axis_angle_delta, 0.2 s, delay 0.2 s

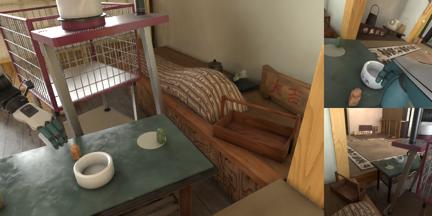R 453 -365 571, 9 21 -97, 97 22 14, 55, tips 14 12 124, 21 82 126, 4 82 125, -12 83 122. Camera 1154 -532 1002, -65 59 -48, 69 72 -6

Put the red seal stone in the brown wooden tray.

position: -0.1 1.7 -0.2; rotation: -0.18 -0.09 0.98 17.3; thumb: 0.0 0.0 0.0; index: 0.0 0.0 0.0; middle: 0.0 0.0 0.0; ring: 0.0 0.0 0.0
